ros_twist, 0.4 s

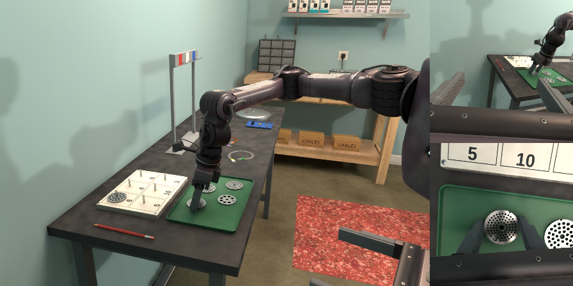R 518 -405 20, 24 -10 -97, -37 -93 0, 53. L 442 72 192, 58 -81 -7, -81 -59 6, 110. Camera 709 350 495, -29 -89 -36, -95 31 2

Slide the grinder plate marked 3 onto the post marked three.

right_twist: {linear: {x: 0.018, y: -0.044, z: 0.121}, angular: {x: 0.00, y: 0.00, z: -0.05}}
right_gripper: {position: 0.043}
left_twist: {linear: {x: 0.000, y: 0.000, z: 0.000}, angular: {x: 0.00, y: 0.00, z: 0.00}}
left_gripper: {position: 0.110}
